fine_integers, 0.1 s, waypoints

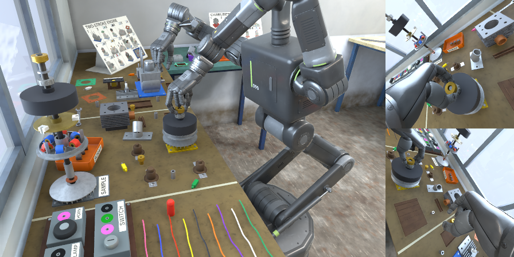R 393 -282 205, 0 0 -100, 91 42 0, 11, tips 15 28 124, 15 65 125, 6 43 74, -10 40 66, -21 39 59. L 438 -27 141, 0 0 -100, -100 -2 0, 23, tips 15 -28 124, 24 -66 125, 6 -66 125, -10 -40 60, -21 -39 54. Base. Camera 779 758 555, -39 -78 -50, -90 44 1
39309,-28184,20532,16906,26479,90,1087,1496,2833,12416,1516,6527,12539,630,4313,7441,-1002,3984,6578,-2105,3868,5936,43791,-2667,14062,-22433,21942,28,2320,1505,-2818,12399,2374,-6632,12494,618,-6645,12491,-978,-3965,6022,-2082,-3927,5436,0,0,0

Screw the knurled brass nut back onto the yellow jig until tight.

39411,-28063,20516,17068,26373,57,1123,1505,2811,12419,1596,6440,12530,624,4308,7445,-1008,3990,6595,-2073,3870,5934,43920,-2636,14039,-13873,28189,35,934,1919,-6228,10905,2111,-4933,11908,579,-4995,11788,-976,-4063,5776,-2093,-4027,5200,67,18,1
